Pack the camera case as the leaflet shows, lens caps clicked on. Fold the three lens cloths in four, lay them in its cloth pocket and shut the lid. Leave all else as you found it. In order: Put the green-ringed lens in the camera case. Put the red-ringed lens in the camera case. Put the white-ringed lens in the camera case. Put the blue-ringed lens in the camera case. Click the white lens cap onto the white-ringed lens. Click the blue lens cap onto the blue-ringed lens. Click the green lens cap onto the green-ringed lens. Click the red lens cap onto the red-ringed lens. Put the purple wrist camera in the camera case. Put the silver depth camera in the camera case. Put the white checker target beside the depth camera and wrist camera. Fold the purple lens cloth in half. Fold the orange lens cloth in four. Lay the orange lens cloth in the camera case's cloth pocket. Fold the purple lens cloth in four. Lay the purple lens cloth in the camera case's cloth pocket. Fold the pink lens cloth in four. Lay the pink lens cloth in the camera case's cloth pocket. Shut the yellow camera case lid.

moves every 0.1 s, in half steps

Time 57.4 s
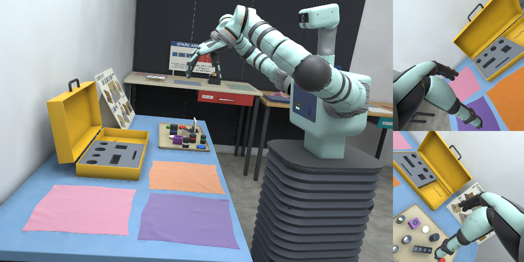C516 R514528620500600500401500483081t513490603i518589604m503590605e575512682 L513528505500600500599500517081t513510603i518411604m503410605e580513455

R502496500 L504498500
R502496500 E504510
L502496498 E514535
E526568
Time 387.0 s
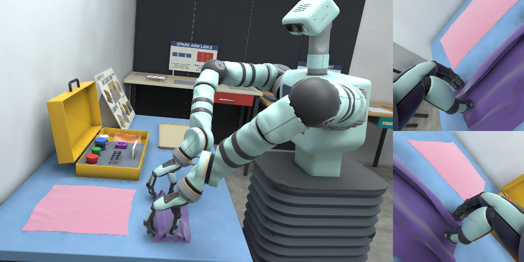C516 R490616473500600500401500488028t513519605i518560606m503560606e523527536 L495616426500600500599500511029t513482604i518440606m504440605e561521395

Rt500506500i500494500m500494500 Lt500495500i500506500m500505500
Rt500505500i500494500m500494500 Lt500496500i500506500m500505500
Rt500505500i500494500m500494500 Lt500496500i500506500m500505500
Rt500505500i500493500m500494500 Lt500496500i500506500m500505500
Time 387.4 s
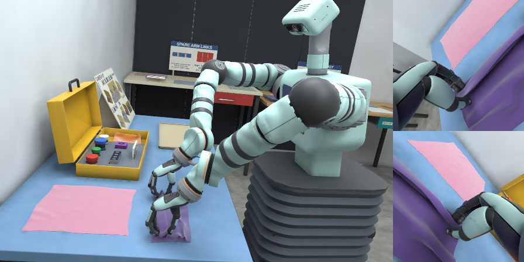C516 R490616473500600500401500488014t513526605i518552606m503552606e523527536 L496616426500600500599500511017t513477604i518448606m504446605e561521395

Rt500505500i500493500m500494500 Lt500496500i500506500m500505500
Rt500505500i500493500m500494500 Lt500496500i500506500m500505500
Rt500505499i500493499m500494499 Lt500496500i500507500m500506500
Rt500506500i500493499m500493500 Lt500496500i500507499m500506500
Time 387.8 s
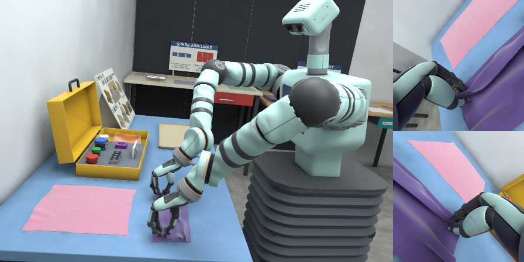C516 R490616473500600500401500488002t513531605i518545606m503546606e523527536 L495616426500600500599500511009t513474605i518453606m504451606e561521395

Ri500494499m500494500 Lt500495500i500508498m500506500
Rt500505500i500494499m500494500 Lt500493500i500508498m500506500
Rt500508499 Lt500497499i499503499m500506499
Rt500508497i499495498m501497498 Lt500494499i499503499m500502499
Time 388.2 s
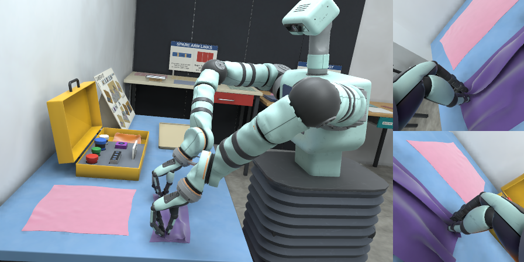C516 R490616473500600500401500488000t513532606i519542606m503540607e524527536 L496616426500600500599500511000t512472605i518459605m504459606e561521395

Rt501513496i498492497m501496497 Lt501490497i499505498m500503498
Rt501517493i498488495m501494496 Lt501485496i499507497m500503498
Lt502483494i499509496m500504498
hold
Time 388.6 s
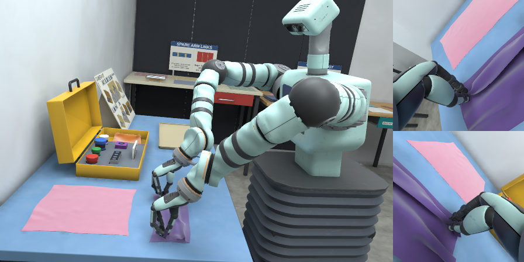C516 R490616474500600500401500488000t513532605i520541605m504540606e523527536 L496616426500600500599500511000t512471605i517460605m503460605e561521395

Rt501517494
Ri496490496
Lt501484495
hold
hold
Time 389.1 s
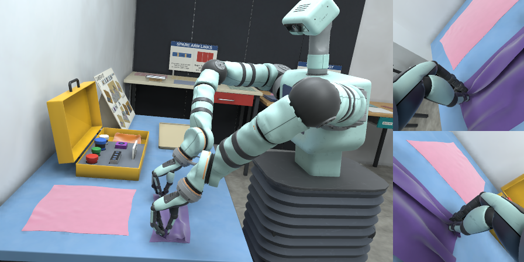C516 R490616473500600500401500488000t512533605i518541605m504540606e523527536 L496616426500600500599500511000t513470605i518459605m503461604e561521395

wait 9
R502494502 L502494502
R502492502 L504492503
R502488502 L504488503
R504484503 L504484503
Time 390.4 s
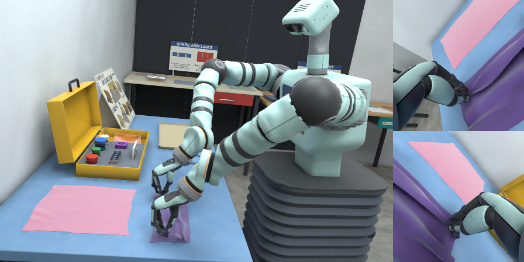C516 R490615473500600500401500488000t512533605i518541605m504540606e523526536 L496615426500600500599500511000t513470605i518458605m503461604e562520395

R505480505 L504480503
R503478505 L504478503
R504476503 L504478503
R506478503 L504478503
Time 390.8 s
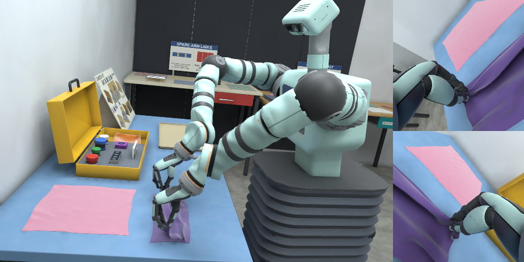C516 R491611474500600500401500488000t512533605i518541605m504540606e523523537 L496611426500600500599500511000t513470605i518458605m503461604e563518394

R504478503 L504476503
R502476502 L504476501
R504476503502500500500 L504478503
R506478503 L504478503
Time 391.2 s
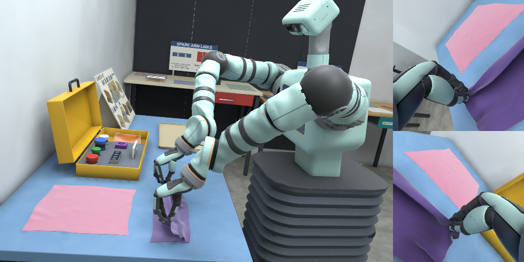C516 R491607474500600500401500488000t512533605i518541605m504540606e523519537 L497607426500600500599500511000t513470605i518458605m503461604e565515394

R504480503 L504480503
R504484503 L504484503
R504488503 L504488503500498500500
R502490502 L504488503
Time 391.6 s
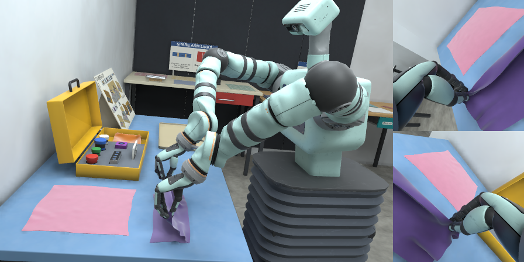C516 R492604474500600501401500488000t512533605i518541605m504540606e524517538 L497604426500600500599500512000t513470605i518458605m503461604e566513393

hold
hold
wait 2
R506494503 L506494501
R510490503 L510492501
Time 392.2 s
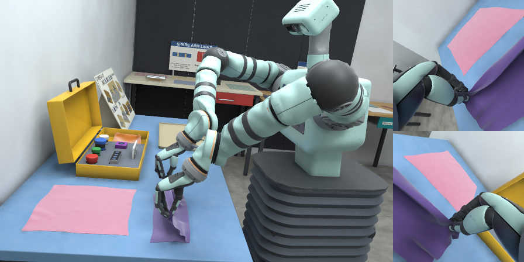C516 R492603474500600501401500488000t512533605i518541605m504540606e524517538 L498603426500600500599500512000t513470605i518458605m503461604e567513393

R516486504 L514488504
R520484505 L518484504
R523482505 L523482505
R527480506 L527480506e517490494
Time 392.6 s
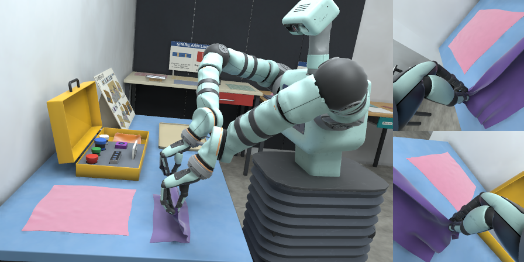C516 R495600474500600500401500488000t512533605i518541605m504540606e524513538 L501601427500600500599500512000t513470605i518458605m503461604e570511391

R527480506 L528478504e519486495
R527480506 L527480506500502500500e519490495
R529482506 L527484506e519492495
R529484506498500500500 L529486506e519500493
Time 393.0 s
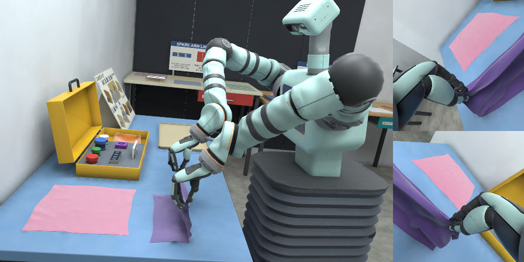C516 R502597475500600500401500488000t512533605i518541605m504540606e526508538 L507597427500600500599500511000t513470605i518458605m503461604e576509390

R527486506 L529486506e524504489
R529492506 L530490504e524506489
R531498506 L530496504e522510489
R531498506 L529498506
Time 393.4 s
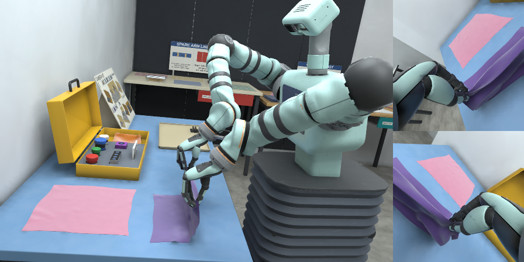C516 R508595476500600499401500488000t512533605i518541605m504540606e527505538 L513595428500600500599500511000t513470605i518458605m503461604e582510387

R531500506 L531502506
R531504506 L531504506
R531506506 L532504504
R531506506 L531506506
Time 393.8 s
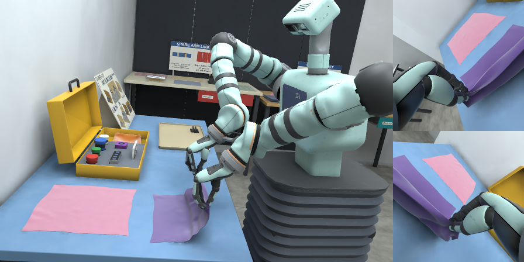C516 R515597477500600499401500488000t512533605i518541605m504540606e529504536 L520597429500600500599500511000t513470605i518458605m503461604e586511385

R531508506 L531508506
R529510506 L532510504
R529512506 L529512506
R527512506e499514492 L527512506
